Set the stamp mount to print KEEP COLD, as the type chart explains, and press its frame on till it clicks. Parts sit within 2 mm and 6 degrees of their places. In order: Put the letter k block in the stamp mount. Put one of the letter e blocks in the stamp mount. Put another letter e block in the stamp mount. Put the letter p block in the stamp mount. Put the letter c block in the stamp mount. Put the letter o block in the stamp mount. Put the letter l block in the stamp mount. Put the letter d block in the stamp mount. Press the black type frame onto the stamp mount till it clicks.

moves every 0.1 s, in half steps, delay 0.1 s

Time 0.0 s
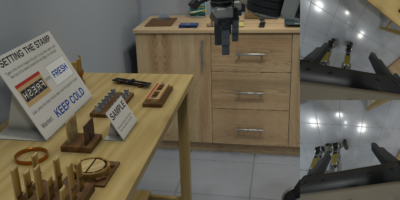C520 R568606681500600500496500600110e625555726 L551598613500600500495500600110e568551543

hold
B504500500
B513500500
B525500500
B537500500
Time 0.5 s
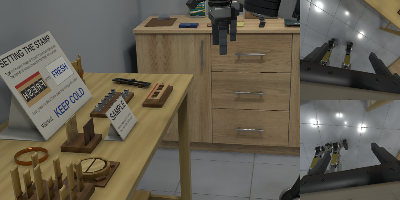C520 R563606681500600500496500600110e619555726 L546598613500600500495500600110e563551543

B547500500
B555500500
B560500499
B563500499
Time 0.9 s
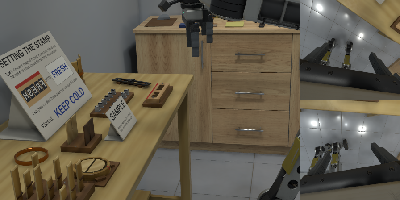C520 R540606680500600500496500600110e596555725 L522598611500600500495500600110e539551542

B562500500
B559500500
B554500500
B547500500
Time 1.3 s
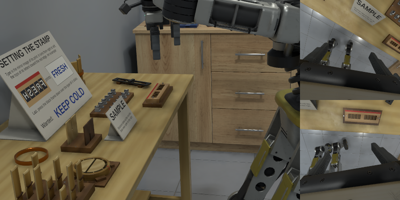C520 R513606679500600500496500600110e570555724 L495598610500600500495500600110e513551541

B537500500
B526500500
B513500500
hold
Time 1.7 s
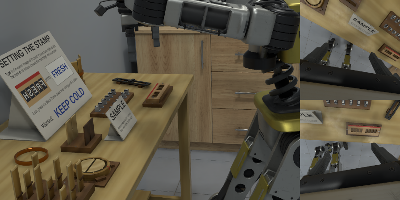C520 R501606678500600500496500600110e557555723 L483599610500600500495500600110e500551540

hold
hold
hold
hold
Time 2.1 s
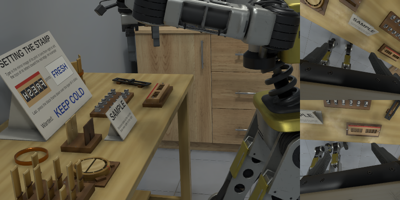C520 R501606678500600500496500600110e558555723 L484598610500600500495500600110e501551540

hold
hold
R498500502500504500500
R495502509498510500500
R490506516498520502500
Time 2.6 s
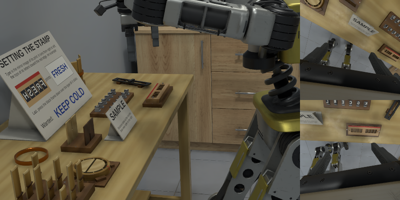C520 R501606679500600499499501600110e558556724 L483598610500600500495500600110e501551540

R483508525496532503500e508512503
R478510531494542503500e513514504
R477516538494550503500e511526504
R474524542494558503500e505536503
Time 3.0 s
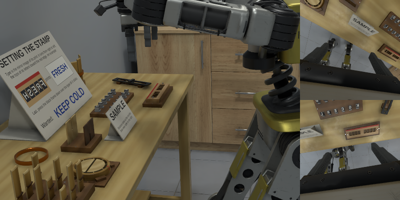C520 R497608685498600497524504597110e559558724 L483598610500600500495500600110e501551540

R472530543492562501500e507540505
R470534543492566499500e502544502
R470540541493568497500e492544501
R469548537493568495500e486542498
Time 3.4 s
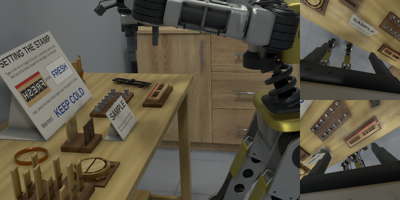C520 R490616695495600492572509569110e560570725 L483598610500600500495500600110e501551540

R466550531493566495500e479542495
R465550525497564494500e477542493
R464548519499560492500e468536490
R466546513501556492500e464528489
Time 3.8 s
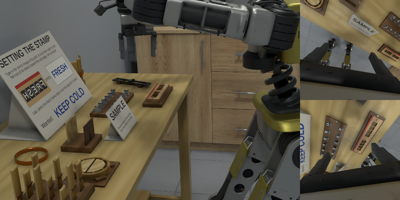C520 R482627701497600491596506526110e554579723 L483598610500600500495500600110e501551540

R465542509503550493500e466522489
R467536507505544495500e466516489
R471530506507538495500e466510489
R472522504508532497500e468508488
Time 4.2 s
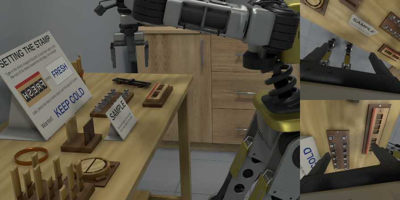C520 R475636703499600495600500492110e546583720 L483598610500600500495500600110e501551540

R476516503508526499500e472504490
R482512503506520499500e481502493
R488506502504512499500e489500496
R494502503502506500500
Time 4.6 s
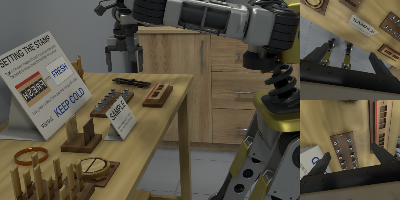C520 R471638703500600500597500476110e541584719 L483598610500600500495500600110e501551540

hold
R500500500
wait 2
R500518500500500500460
R500536500500500500460
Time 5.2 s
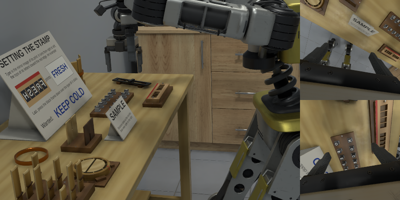C520 R471639703500600500597500475110e541584718 L483598610500600500495500600110e501551540

R500552498500500500460
R498560498500500500460
R500552500500500500470
R500536502
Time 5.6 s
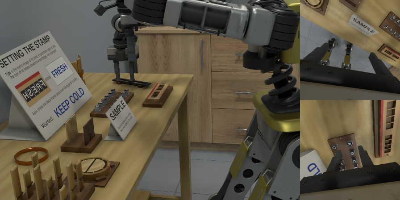C520 R471649703500600500597500475030e541587718 L483598610500600500495500600110e501551540

R500520500
hold
hold
hold
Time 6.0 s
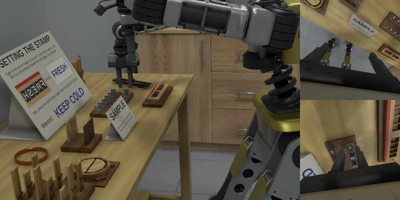C520 R470654703500600500597500475029e541588717 L483598610500600500495500600110e501551540

hold
R500512500
R500526500
R502530500
R502522500
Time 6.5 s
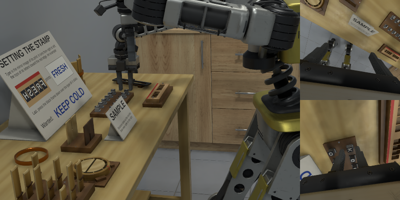C520 R471658703500600500597500475029e540590716 L483598610500600500495500600110e501551540

R500510500
hold
hold
R500500500500498500480
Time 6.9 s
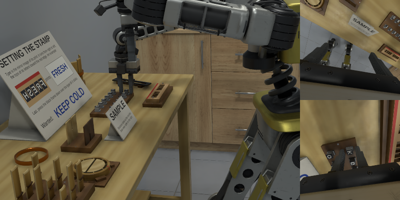C520 R471660703500600500597500475029e540590716 L483598610500600500495500600110e501551540

hold
R500500500500500500500
hold
R500498500
R500480500500500500504
R502458502
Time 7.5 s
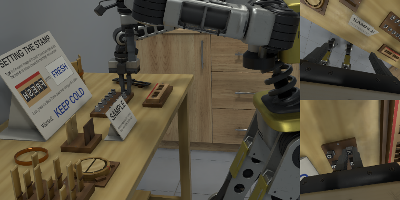C520 R471659703500600500597500476015e540590716 L483598610500600500495500600110e501551540

R519442505
R540440512
R565460519
R582486522
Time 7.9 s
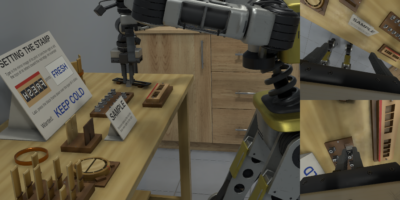C520 R477647705499600500597501476015e549581722 L483598610500600500495500600110e501551540

R591498525
R591502525
R585508526
R574518524
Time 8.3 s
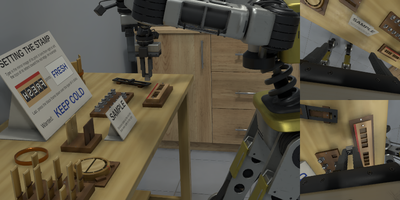C520 R494647710500600500597500476015e561569725 L483598610500600500495500600110e501551540

R547528517
R522530511
R505520505
R500508502
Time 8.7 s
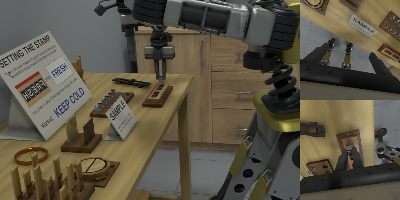C520 R505652714500600500597500476015e567561725 L483598610500600500495500600110e501551540

hold
hold
R500504500
R500508500
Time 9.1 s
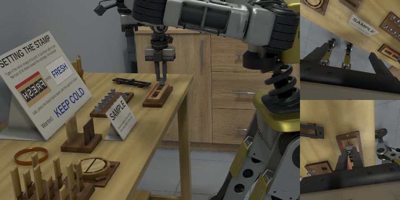C520 R505653714500600500597500476015e566561725 L483598610500600500495500600110e501551540

R500512502
R500514502
R500514500
R500514500
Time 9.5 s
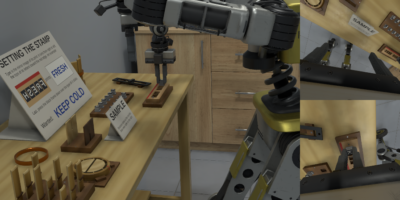C520 R505656714500600500597500476015e565563725 L483598610500600500495500600110e501551540

R500510500
hold
hold
R500502500500500500515
hold
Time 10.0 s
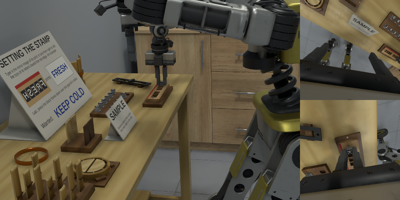C520 R505657714500600500597500476015e565563725 L483598610500600500495500600110e501551540

hold
hold
R500486498
R498466498
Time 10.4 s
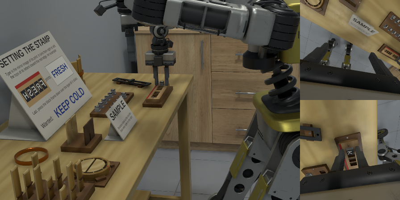C520 R505657714500600500597500476030e565563725 L483598610500600500495500600110e501551540

R476456489
R444466474
R420482461
R409492457
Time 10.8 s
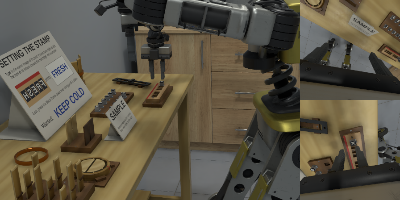C520 R497649710500600500597500476030e561570725 L483598610500600500495500600110e501551540

R407498457
R407500457e419570471
R409500455
R407500455
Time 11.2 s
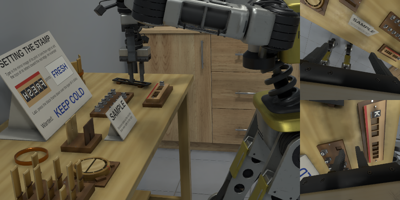C520 R476649701500600500597500476030e543586719 L483598610500600500495500600110e501551540

R409504457
R413508458
R430516466
R457526480
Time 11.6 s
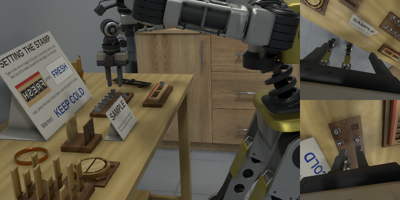C520 R457650691501600500597499476030e526593707 L483598610500600500495500600110e501551540

R481526493
R494514499
hold
hold
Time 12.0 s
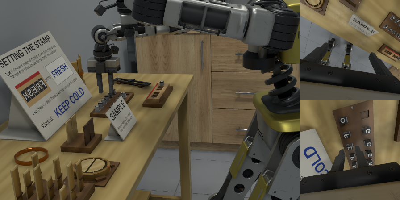C520 R453654689500600500597500476030e523595704 L483598610500600500495500600110e501551540

hold
hold
hold
R502500500
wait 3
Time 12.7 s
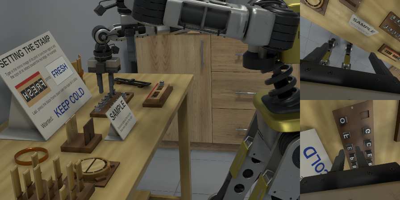C520 R453654689500600500597500476030e524595705 L483598610500600500495500600110e501551540

R500514500
R500528500500502500500
R500530500
R500522500
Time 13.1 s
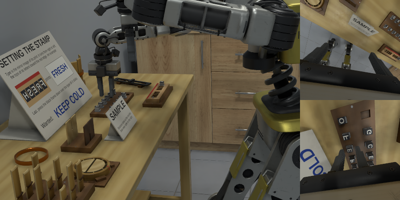C520 R453658689500600500597500475030e524596704 L483598610500600500495500600110e501551540

R500512500
hold
hold
R500498500500500500480
hold
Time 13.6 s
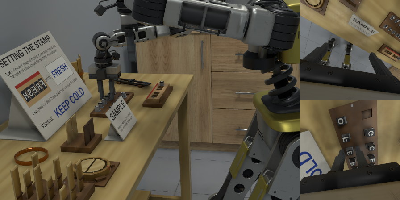C520 R453660689500600500597500475030e524597703 L483598610500600500495500600110e501551540

hold
hold
R498496500
R500476500500500500495
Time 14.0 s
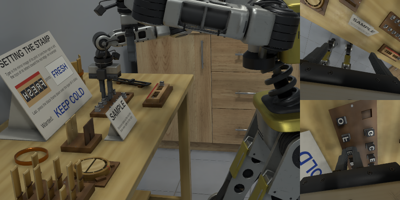C520 R453659689500600500597500475015e524596703 L483598610500600500495500600110e501551540

R504454501
R528440510
R555442520
R579464531
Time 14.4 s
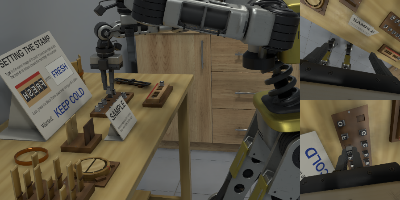C520 R459648691499600500597501475015e529591710 L483598610500600500495500600110e501551540

R592488537
R599500538
R601502538
R601502538
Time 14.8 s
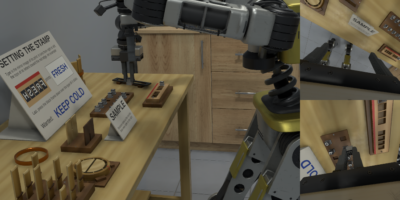C520 R480646700500600500597501475015e549582721 L483598610500600500495500600110e501551540

R599502538
R595508539
R586516536
R558528526
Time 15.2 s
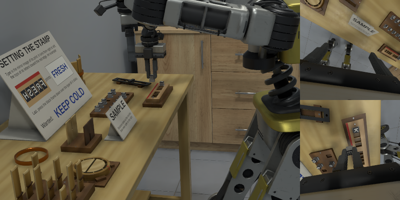C520 R501648708500600500597500475015e565564725 L483598610500600500495500600110e501551540

R527534516
R509524509
hold
hold
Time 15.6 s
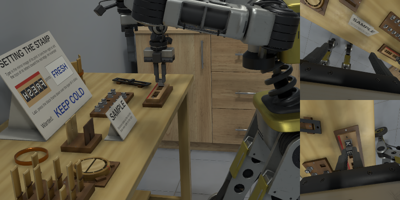C520 R504653710500600500597500475015e566563725 L483598610500600500495500600110e501551540

hold
R498504500500498500500
R498508500
R500512500
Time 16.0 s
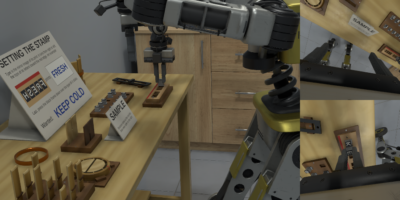C520 R504654710500600500597500476015e565563725 L483598610500600500495500600110e501551540

R500514502
R500516500
R500514500
R500508500
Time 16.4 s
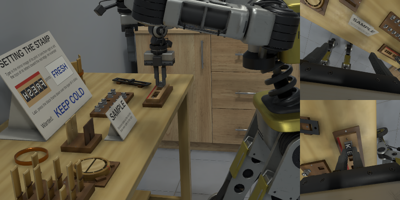C520 R504657711500600500597500476015e564565725 L483598610500600500495500600110e501551540

hold
hold
R500502500500500500515
hold
hold
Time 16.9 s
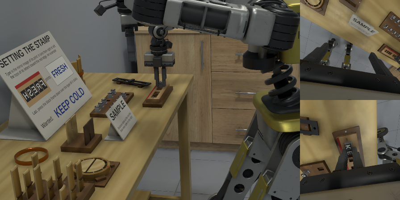C520 R504657711500600500597500476030e564565725 L483598610500600500495500600110e501551540

hold
R500488498
R498468498
R484458488
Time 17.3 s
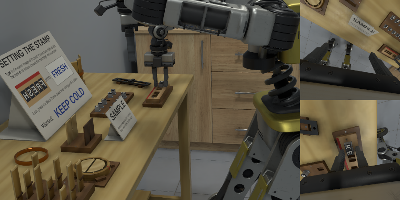C520 R504656710500600500597500476030e565564725 L483598610500600500495500600110e501551540

R459464468
R438478448
R429490442
R427498440
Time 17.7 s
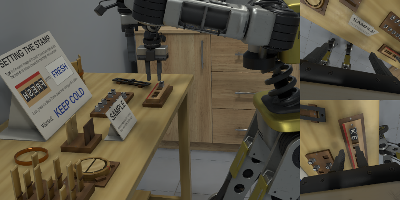C520 R494649702500600500597500476030e557574724 L483598610500600500495500600110e501551540

R427500440
R427500440
R427502440e426550462
R429504442
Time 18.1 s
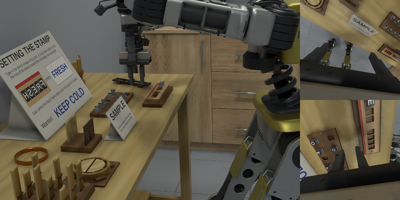C520 R478649689500600500597500476030e541589717 L483598610500600500495500600110e501551540

R431508443
R447516455
R468526474
R486524488
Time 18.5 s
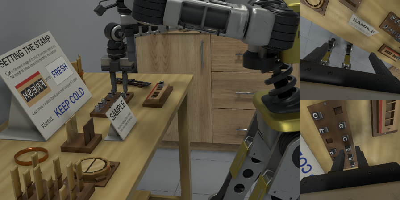C520 R465651678501600500597499476030e530595708 L483598610500600500495500600110e501551540

hold
R500502500
hold
hold
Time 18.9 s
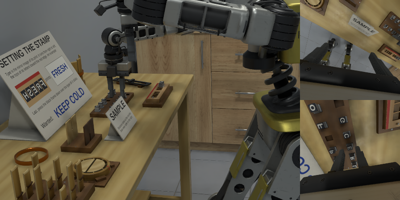C520 R464654677500600500597500476030e529596708 L483598610500600500495500600110e501551540

R500514500
R500528500
R500530500
R500522500
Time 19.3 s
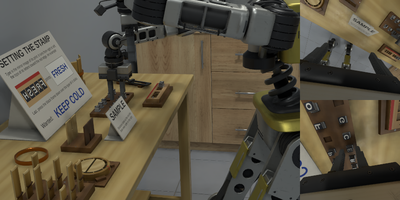C520 R464658677500600500597500476030e529597707 L483598610500600500495500600110e501551540

R500512500
hold
hold
R500500500500502500480
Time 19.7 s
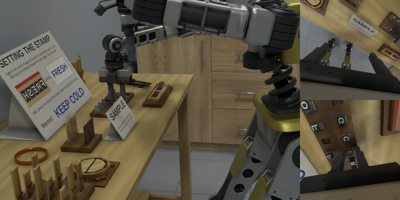C520 R464660677500600500597500476030e529598707 L483598610500600500495500600110e501551540

hold
hold
hold
R500496500500500500495
R500478500
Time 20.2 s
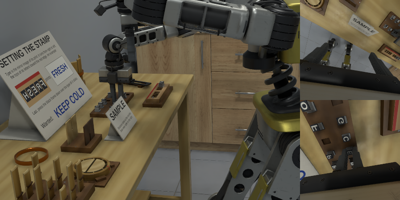C520 R464660677500600500597500475015e529598707 L483598610500600500495500600110e501551540

R502456502
R518442514
R538440527
R557460542
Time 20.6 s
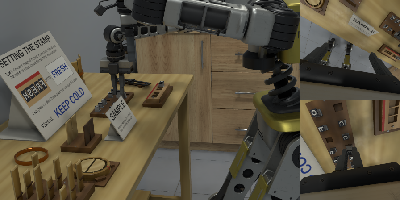C520 R468648680500600500597501475015e533592712 L483598610500600500495500600110e501551540

R572486552
R579500555
R579502555
R579500555
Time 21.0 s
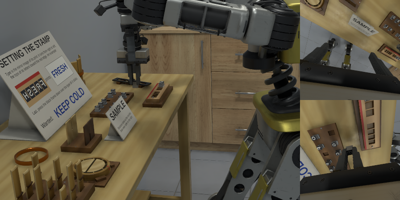C520 R485647692500600500597500475015e550582722 L483598610500600500495500600110e501551540

R577502556
R575508554
R566518549
R541528534500498500500
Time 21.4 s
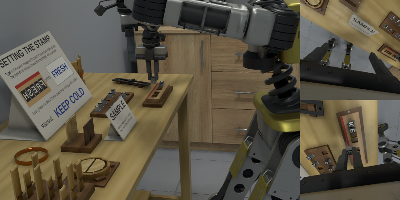C520 R501649704500600500597500475015e564565725 L483598610500600500495500600110e501551540

R519532519
R507520509
R502506502
hold
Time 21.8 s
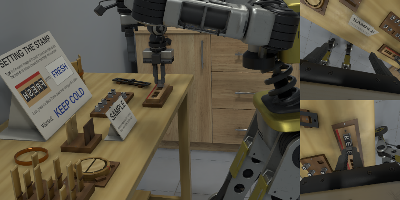C520 R503653706500600500597500476015e564564725 L483598610500600500495500600110e501551540

hold
R498504498
R498508498
R498512500
R500514500
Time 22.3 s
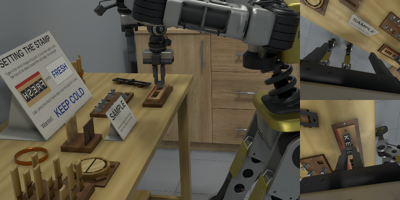C520 R503654706500600500597500476015e564565725 L483598610500600500495500600110e501551540

R500516500
R500516500
hold
R500502500
